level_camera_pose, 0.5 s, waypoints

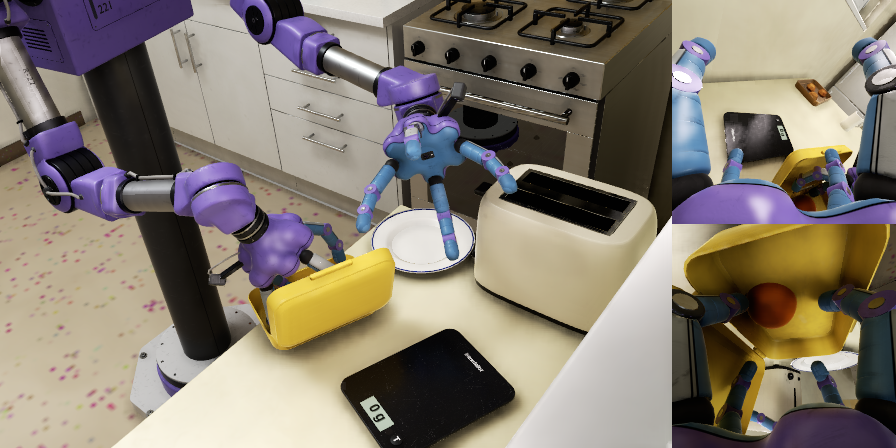R -114 777 850, 45 88 11, 46 -34 82, 121, tips 0 -69 178, 69 -2 179, 0 72 179, -72 0 179. L 81 582 806, -1 15 -99, -25 -96 -15, 195, tips 0 110 179, 110 0 179, 0 -110 179, -110 0 179. Camera 832, -7 60 80, 99 11 0
R471694462545588511546466582121t500500500i500500500m500500500r500500500 L520646451499515401475404485195t500500500i500500500m500500500r500500500

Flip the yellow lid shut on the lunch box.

R475694461540588525516467593137t500485501i520509498m500501500
